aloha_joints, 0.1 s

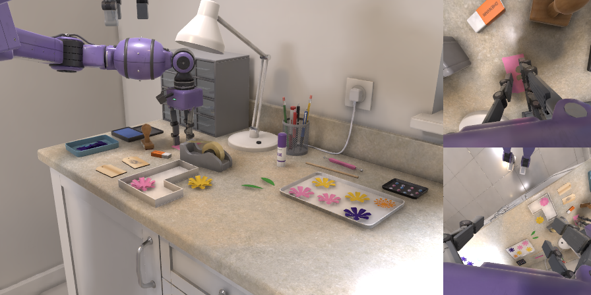R joints 117 37 -52 98 -69 112 -86, 406 78 1337, 0 0 -100, 0 100 0, 128. L joints 25 74 -9 75 75 -87 40, 462 595 934, 0 0 -100, -70 71 0, 20. Torso joints 520. Camera 611 -785 1409, -2 94 -34, 100 2 -1
[0.434, 1.299, -0.163, 1.308, 1.307, -1.512, 0.692, 0.16, 2.041, 0.643, -0.909, 1.712, -1.197, 1.948, -1.496, 1.00, 0.520]

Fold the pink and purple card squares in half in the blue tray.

[0.444, 1.316, -0.153, 1.311, 1.322, -1.536, 0.683, 0.47, 2.042, 0.644, -0.908, 1.713, -1.196, 1.949, -1.495, 1.00, 0.520]
